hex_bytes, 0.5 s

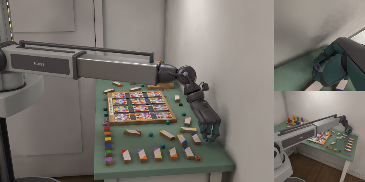R 254 528 993, -1 100 0, 58 0 -82, 14, tips 15 32 122, 23 61 123, 6 62 122, -8 29 69, -17 30 60. Base. Camera 557, 0 34 94, 100 0 0

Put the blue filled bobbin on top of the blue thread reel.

9C83A162980180C6B6FFF8038227F57FD7ED7F48008008008038047F4800800800800800800
